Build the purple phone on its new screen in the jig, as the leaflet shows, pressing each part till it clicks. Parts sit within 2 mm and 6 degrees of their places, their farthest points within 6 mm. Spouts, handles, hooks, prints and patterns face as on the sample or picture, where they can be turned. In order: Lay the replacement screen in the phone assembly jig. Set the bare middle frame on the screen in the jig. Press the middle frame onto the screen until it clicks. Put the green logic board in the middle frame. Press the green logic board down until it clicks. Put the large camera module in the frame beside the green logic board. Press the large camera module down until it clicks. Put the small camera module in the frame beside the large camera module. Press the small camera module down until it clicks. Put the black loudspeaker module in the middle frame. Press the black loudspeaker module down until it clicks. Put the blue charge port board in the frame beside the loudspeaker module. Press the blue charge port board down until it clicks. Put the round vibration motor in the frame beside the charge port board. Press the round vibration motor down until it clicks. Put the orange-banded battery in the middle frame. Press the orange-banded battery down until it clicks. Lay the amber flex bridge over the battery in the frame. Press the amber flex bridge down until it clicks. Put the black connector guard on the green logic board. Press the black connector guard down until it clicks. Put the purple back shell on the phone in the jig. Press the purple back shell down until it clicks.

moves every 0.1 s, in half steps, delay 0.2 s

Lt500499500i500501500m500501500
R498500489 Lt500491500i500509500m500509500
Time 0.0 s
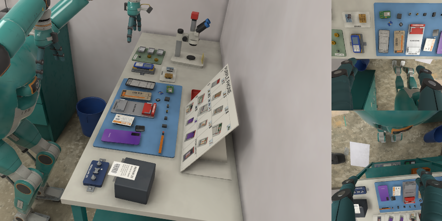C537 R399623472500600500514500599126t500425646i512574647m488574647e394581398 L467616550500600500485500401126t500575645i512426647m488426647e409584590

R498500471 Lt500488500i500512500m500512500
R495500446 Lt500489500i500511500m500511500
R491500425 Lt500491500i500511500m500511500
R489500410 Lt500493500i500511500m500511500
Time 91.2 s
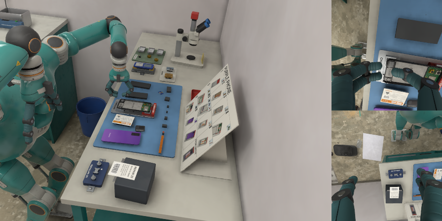C537 R421623394500600500514500599126t500425646i512574647m488574647e388598335 L457678509500600500600500502018t500518630i512483631m488483631e438621582

L556500536500522502500t500500499i500501499m500501499e485494511
L570500547502530500500t500498499i500502499m500502499
L579498553502534500500t500501500m500501500
L583500555500534500500t500498500i500502500m500502500
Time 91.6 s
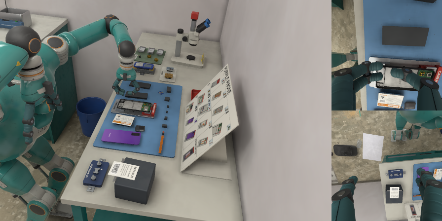C537 R421623394500600500514500599126t500425646i512574647m488574647e388598335 L466678515499600500599501489014t500516629i512485630m488485630e436621583

L582500557500536500500t500498499
L582500557502536500500t500499501i500500501m500500501
L583500555502536500500
L581504553500536500500
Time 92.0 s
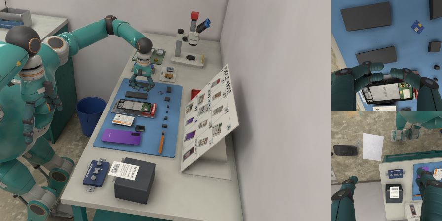C537 R421623394500600500514500599126t500425646i512574647m488574647e389598335 L484677527498600501593502464011t500515628i512486630m488487630e436622584

L572518549500534500500
L556534538502530500500
L531538520502522498500
L511534506500512498500
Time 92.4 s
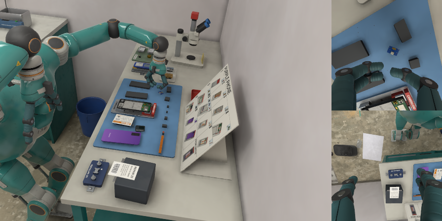C537 R421623394500600500514500599126t500425646i512574647m488574647e389598335 L500680538497600501581503442012t500515630i512486631m488486631e440625581

L502520500
hold
hold
hold
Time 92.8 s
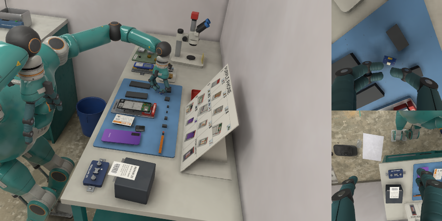C537 R421623394500600500514500599126t500425646i512574647m488574647e389598335 L503686540498600502576502435012t500515630i512486631m488486631e441628580

hold
L500510498
L503520496
L503522496500502500500e505504497
L502516498e502498498
L502506500500500500500
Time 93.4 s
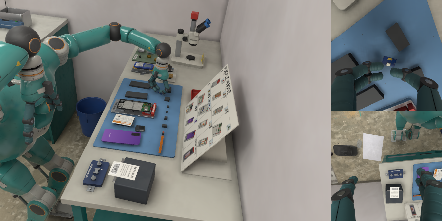C537 R421623394500600500514500599126t500425646i512574647m488574647e389598335 L503688539498600502576502435012t500515630i512486631m488486631e442629580

hold
L500502500
hold
Lt500496500i500504500m500505500
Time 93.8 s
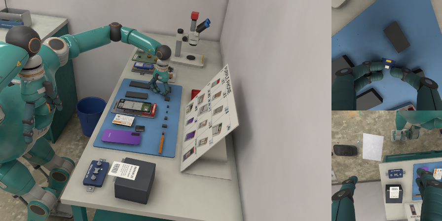C537 R421623394500600500514500599126t500425646i512574647m488574647e389599335 L504690539498600502576502435012t500515630i512486631m488486631e442629579

Lt500495500i500505500
Li500505500m500505500
Lt500496500i500505500m500506500
Lt500496500i500505500m500505500
Lt500500499i500501499m500501499
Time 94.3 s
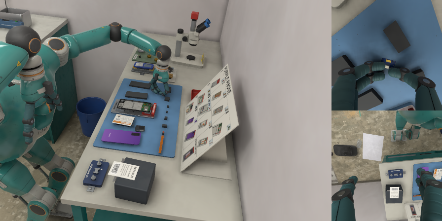C537 R421623394500600500514500599126t500425646i512574647m488574647e389599335 L504690539498600502576502435004t500511629i512490631m488490631e442629579

Lt500499497i500503497m500500498
hold
Lt500496498i500504498m500502499
hold
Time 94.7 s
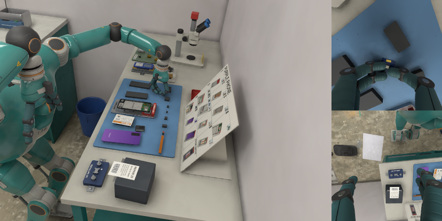C537 R421623394500600500514500599126t500425646i512574647m488574647e389599335 L504690539498600502576502435002t500511630i512490631m488494630e442629579

hold
L500498500
L500494500i500505498
L500480500500502502500
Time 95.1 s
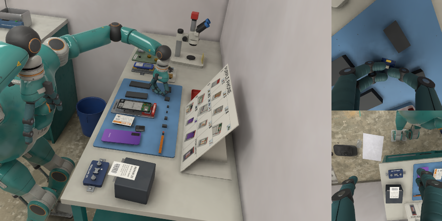C537 R421623394500600500514500599126t500425646i512574647m488574647e389599335 L504690539498600502576502435000t500510629i512490631m488495629e442629579

L498464498500508502500
L486448487499516504500
L469440473499524506500
L447460457498530508500
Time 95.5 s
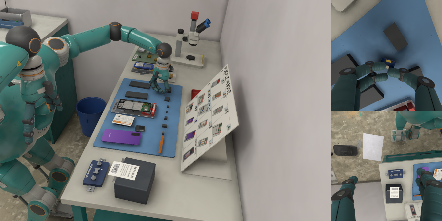C537 R421623394500600500514500599126t500425646i512574647m488574647e389599335 L503686539497600502574503433000t500510629i512490631m488495629e442627579

L430486443496532507500
L421498437496532507500
L419500437498532508500
L419500435498534510500
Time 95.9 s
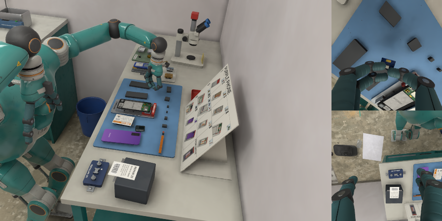C537 R421623394500600500514500599126t500425646i512574647m488574647e389599335 L493677530493600501558505419000t500510629i512490631m488495629e441624580

L421500435496532509500
L419500435496532509500
L421502437496532507500e521500476
L426504442498530508500
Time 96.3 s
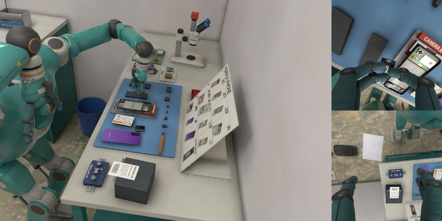C537 R421623394500600500514500599126t500425646i512574647m488574647e389599335 L475677516488599502536507407000t500510629i512490631m488495629e442625579

L439508449498526508500
L460520467499518506500
L483522484497510504500
L495516497
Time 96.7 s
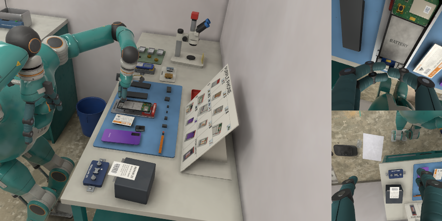C537 R421623394500600500514500599126t500425646i512574647m488574647e389598335 L459678504484599505514507401000t500510629i512490631m488495629e447626573

hold
L500502500500500500500
hold
hold
